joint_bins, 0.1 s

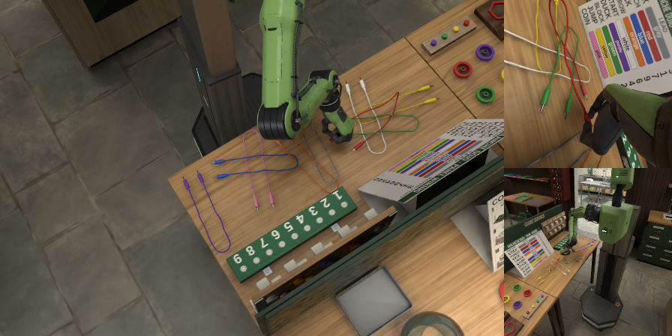R joints -60 56 129 -81 91, 112 -419 860, -39 -11 -91, 59 -79 -16, 2, tips 18 35 106, 18 58 108, 6 46 63, -10 44 56. Torso joints 803. Base. Camera -325 -1022 2512, 10 35 -93, 91 -41 -6

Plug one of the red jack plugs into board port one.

129 127 128 127 126 1 128 128 128 128 128 128 128 128 128 128 128 128 128 109 128 122
